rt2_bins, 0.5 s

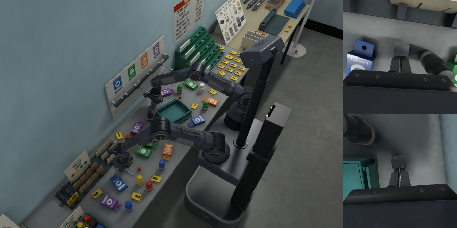R 626 0 15, 4 21 -98, 98 -21 0, 4. L 483 492 16, 10 0 -99, 5 -100 0, 4. Base. Camera -203 1014 1533, 35 -53 -77, -83 -56 0

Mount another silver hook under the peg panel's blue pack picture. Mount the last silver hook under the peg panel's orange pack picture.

0 125 118 181 128 128 88 255 136 99 201 128 128 126 255 128 128 128
